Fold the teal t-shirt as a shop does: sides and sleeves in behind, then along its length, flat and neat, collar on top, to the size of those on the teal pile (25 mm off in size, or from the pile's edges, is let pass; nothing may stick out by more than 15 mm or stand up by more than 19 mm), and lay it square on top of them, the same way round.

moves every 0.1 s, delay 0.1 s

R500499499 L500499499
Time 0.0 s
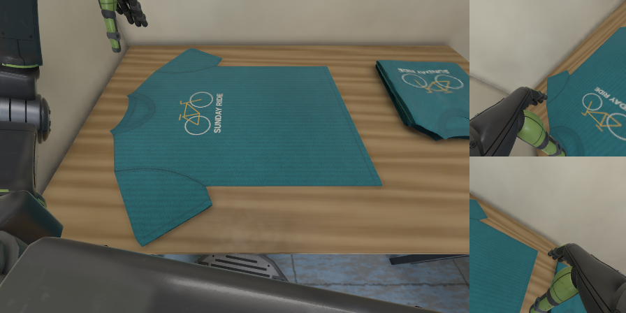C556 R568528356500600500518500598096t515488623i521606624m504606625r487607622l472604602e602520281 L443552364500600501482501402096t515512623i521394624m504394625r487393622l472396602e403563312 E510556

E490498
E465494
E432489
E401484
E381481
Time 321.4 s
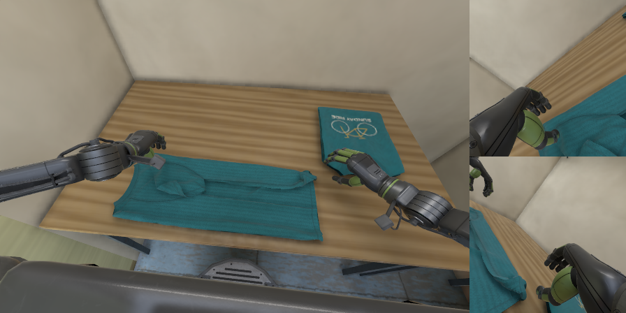C555 R576630327465580549462440571043t515518624i521576625m504576626r487576621l472578609e631573227 L440624339502598521490521403043t515482624i521424625m504424625r487424622l473422609e371568268 E506554

R493491502492506517500
R492490503490507521500
R492488505488508525500
R491485506486509529500
R492483506485509532500e500500506
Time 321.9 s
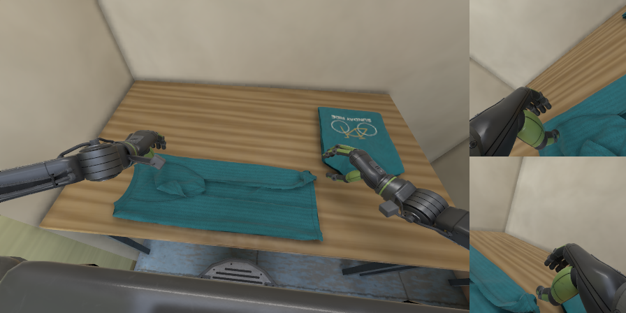C555 R571625329441570541495446584043t515518624i521576625m504576626r487576621l472578609e630575228 L441624339502598521490521403043t515482624i521424625m504424625r487424622l473422609e371568268 E506554

R492482508484510535500e500501507
R494480510482511538500e499503506
R495480510480511541500e499503506
R497479512479511543500e499503507
R499480514478511546500e499504507
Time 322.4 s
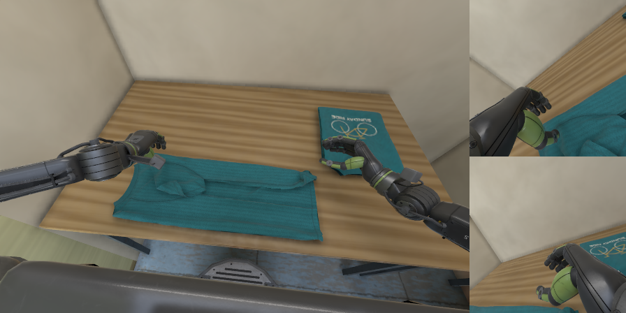C555 R566613334412528539538491592043t515518624i521576625m504576626r487576621l472578609e630576232 L441624339502598521490521403043t515482624i521424625m504424625r487424622l473422609e371568268 E506554

R502481515477512549500e498504508
R505483515476512551500e498504508
R506487516475511553500e499503509
R507492516474511554500e499501511
R508495515473512555500e498501511
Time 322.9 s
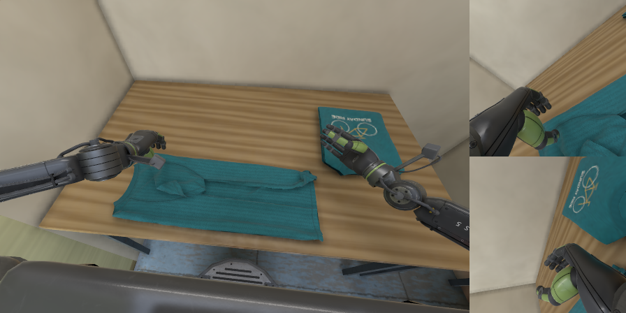C555 R568603343423472557533559574043t515518624i521576625m504576626r487576621l472578609e629577235 L441624339502598521490521403043t515482624i521424625m504424625r487424622l473422609e371567268 E506554

R508500514473512554500e498501510
R506506513473512555500e498502511
R504510510472512555500e498500512
R500514507471512555500e498499512
R497516505471513554500e498499512
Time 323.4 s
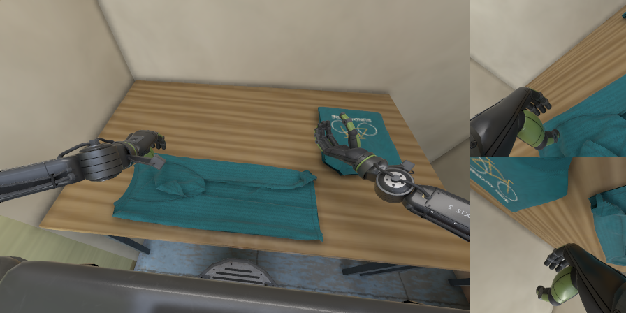C555 R574604352484458589461586534043t515518624i521576625m504576626r487576621l472578609e628578241 L441624339502598521490521403043t515482624i521424625m504424625r487424622l473422609e371568268 E506554

R497517502472514551500e499497511
R500518499473515547500e500496508
R502517496474517543500e500496506
R501517493475518541500e500496505
R497516491476517539500e500495505
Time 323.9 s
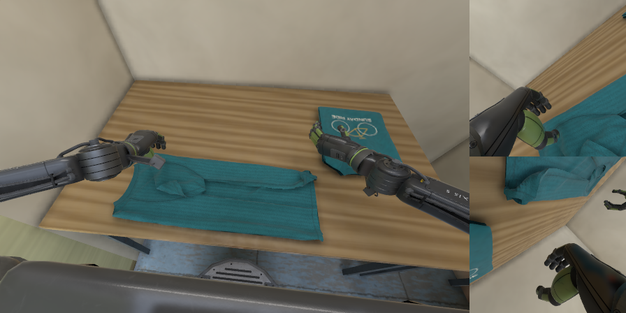C555 R576617353530521593407526524043t515518624i521576625m504576626r487576621l472578609e628576247 L441624339502598521490521403043t515482624i521424625m504424625r487424622l473422609e371567268 E506554

R495514490476517537500e500495505
R493512489477517535500e500496504
R492510488478517532500e500496504
R493508488480516529500e501494503
R494507488481515525500
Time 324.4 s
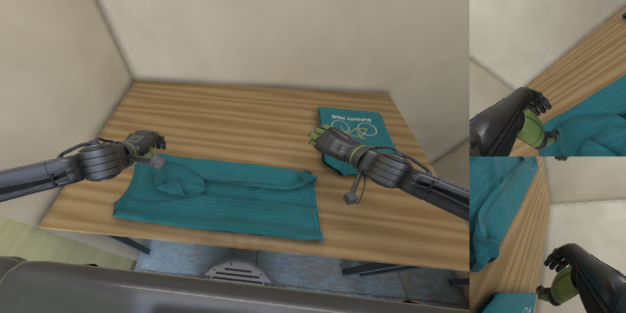C555 R572627346523575562418480554043t515518624i521576625m504576626r487576621l472578609e628573249 L440624339502598521490521403043t515482624i521424625m504424625r487424622l473422609e371567268 E506554

R495505489483514522500
R495503490485513520500
R495502490486512517500
R495501491487510515500
R495500492489509513500e501494502
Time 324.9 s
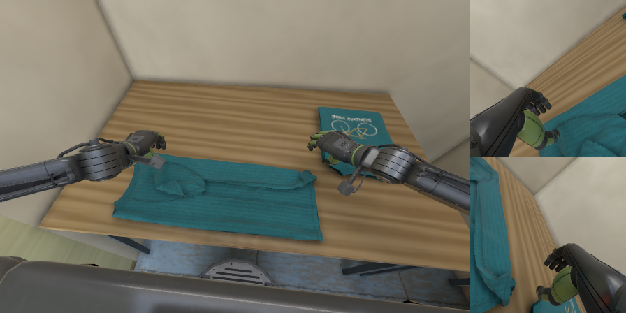C555 R568630340501594534445473579043t515518624i521576625m504576626r487576621l472578609e629572249 L441624339502598521490521403043t515482624i521424625m504424625r487424622l473422609e371567268 E506554

R497500494492507510500
R497499495494505507500
R498499496496504505500
R499498498498502502500
hold
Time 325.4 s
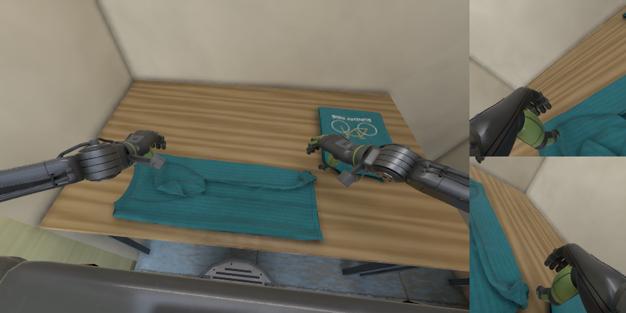C555 R566631337490597522458476587043t515518624i521576625m504576626r487576621l472578609e629571249 L440624339502598521490521403043t515482624i521424625m504424625r487424622l473422609e371567268 E506554

R500499499500500500500
hold
hold
R499500500499500499500 L501500499499500500500
R498501501498500499500 L503502498498500500500
R497502503496501498500 L506505498496500500500
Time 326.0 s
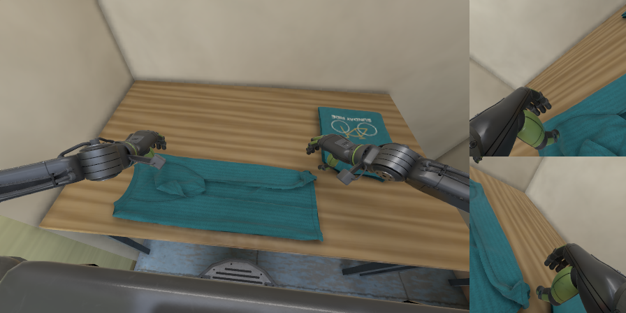C555 R566631338490597520458478588043t515518624i521576625m504576626r487576621l472578609e628571250 L441625339502598520490520403043t515482624i521424625m504424625r487424622l473422609e372568269 E506554

R496503503494501497500 L508507497494500501500
R496504503492501496500 L509508496493501501500
R496505503492501496500 L510509495492501501500
R496507503492502496500 L509511495492500501500
R497507502492502496500 L509511495492500501500e508505514
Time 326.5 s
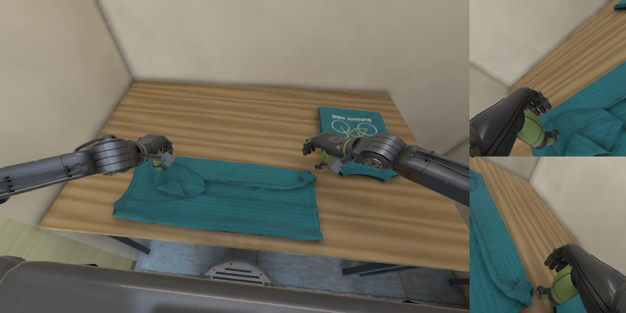C555 R564634339496600508459491591043t515518624i521576625m504576626r487576621l472578609e626572256 L446630337501600508489508401043t515482624i521424625m504424625r487424622l473422609e374571273 E506554

R497507502492501496500 L507511495492500501500
R498507502492501496500 L506512496492500501500
R499508500492502496500 L505513496492500501500
R499509500492501497500 L504512495492500501500
R499509499493501497500 L503513495492500501500
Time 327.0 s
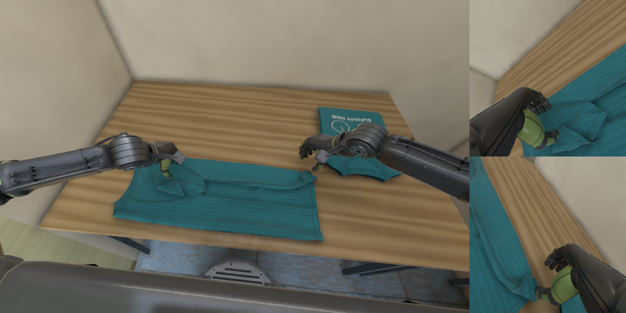C555 R564639340503600492462509592043t515518624i521576625m504576626r487576621l472578609e622574265 L449637334499600492489492401043t515482624i521424625m504424625r487424622l473422609e378575279 E506554

R500509498494501497500 L503514495493500501500
R500509498495501497500 L502513495494500501500
R500508498495501498500 L501512496494500500500
R499506498496500498500 L501509497495500500500
R500504498497500499500 L500505498
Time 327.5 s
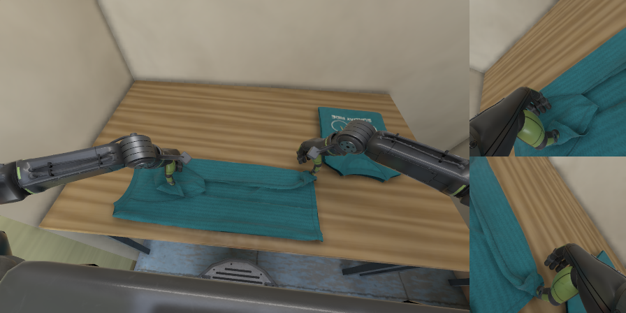C555 R564644339508598480464521591043t515518624i521576625m504576626r487576621l472578609e618576270 L450645332498598479489479403043t515482624i521424625m504424625r487424622l473422609e382578282 E506554

L500502498499500500500
hold
L500499499
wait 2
R500500498
R500501497499500499500 L500500499499500500500
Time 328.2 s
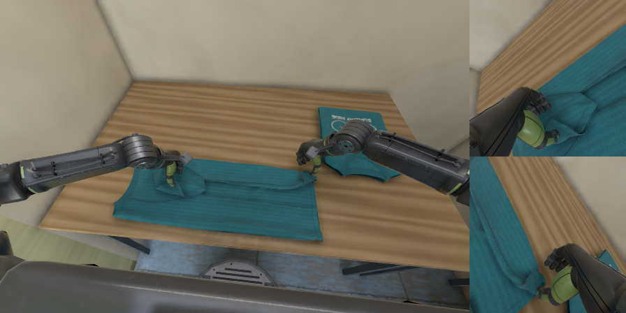C555 R564645338508597479464523590043t515518624i521576625m504576626r487576621l472578609e618576270 L450646332498597478489478403043t515482624i521424625m504424625r487424622l473422609e382579282 E506554

R500502496 L500501498498500501500
R500503495498501499500 L500501497498500501500
R501504493497502499500 L500502496497500500500
R501504493497502499500 L500502495497500500500
R501504492496501498500 L500502494496500501500
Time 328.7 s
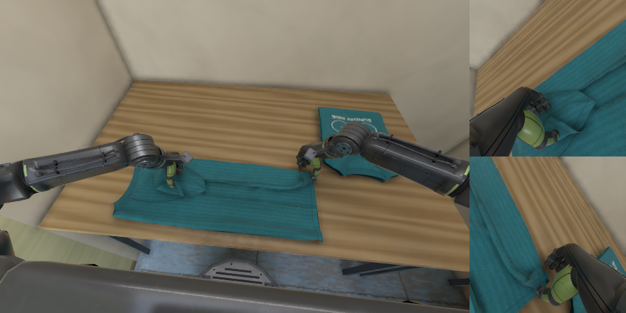C555 R564647336509596475466527590043t515518624i521576625m504576626r487576621l472578609e618577271 L450647330497596473489473404043t515482624i521424625m504424625r487424622l473422609e382579283 E506554

R501504490496501498500 L499502493496500501500
R502503490497501499500 L499501493497500500500
R503502489498501499500 L498500492498500500500
R503500489 L499499489
R503500490 L499499487
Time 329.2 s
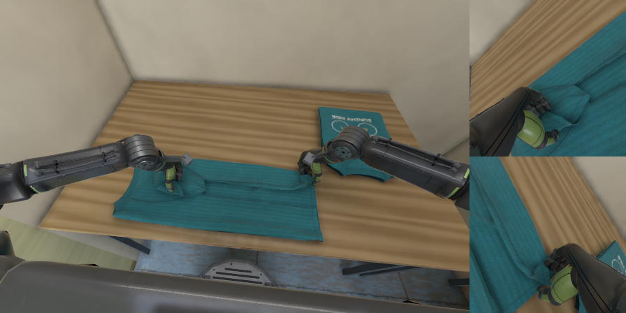C555 R565649330511595469469533589043t515518624i521576625m504576626r487576621l472578609e618577269 L449648326496595468490468406043t515482624i521424625m504424625r487424622l473422609e382579282 E506554

R503500489 L499499486
R504500489 L499499487
R504500489 L499500486
R504500489 L499500485
R504500489 L498499485
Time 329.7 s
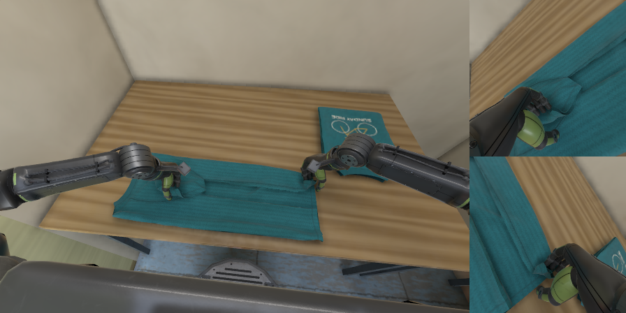C555 R567650325511595470468532589043t515518624i521576625m504576626r487576621l472578609e621576265 L448648319496595468489468406043t515482624i521424625m504424625r487424622l473422609e379578279 E506554

R504500489 L498499485
R504500488 L499499486
R504500487 L499500486
R504500487 L499500486
R504501487 L498500486
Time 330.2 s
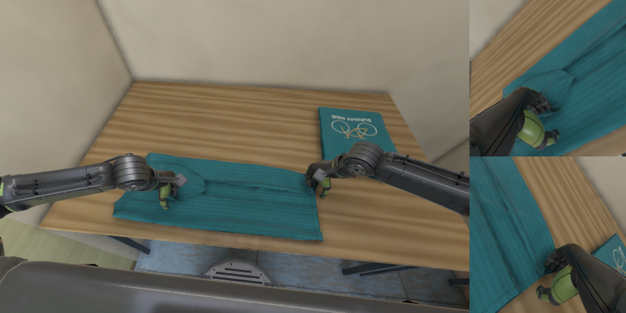C555 R569650319511595470468532589043t515518624i521576625m504576626r487576621l472578609e623576261 L447648312496595468490468406043t515482624i521424625m504424625r487424622l473422609e378577276 E506554

R504501487 L498499485
R504500487e505494493 L499499486
R503500488 L499500487
R503499489 L499500487
R502499489 L498499488e497494497
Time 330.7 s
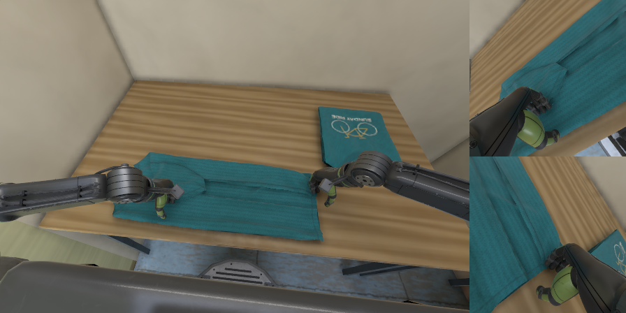C555 R571650313511595470468532589043t515518624i521576625m504576626r487576621l472578609e626573257 L447648305496595468489468406043t515482624i521424625m504424625r487424622l473422609e375576273 E506554

R503498491 L499498490
R502495493 L499495492
R501493494 L499494493
R501491496 L499493494
R501492497 L500493495
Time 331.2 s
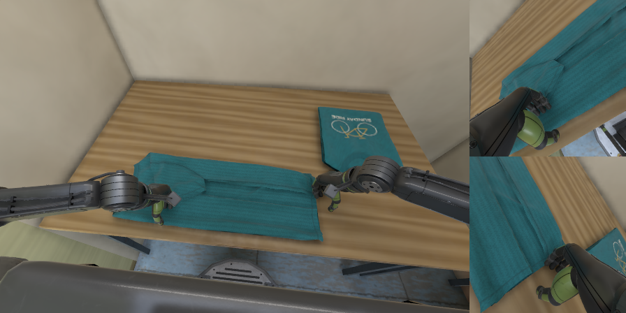C555 R572648309511595470468532589043t515518624i521576625m504576626r487576621l472578609e628571253 L446646300496595468490468406043t515482624i521424625m504424625r487424622l473422609e374574271 E506554

R501494497 L500494497
R501496498 L500496498
R500497499
hold
hold
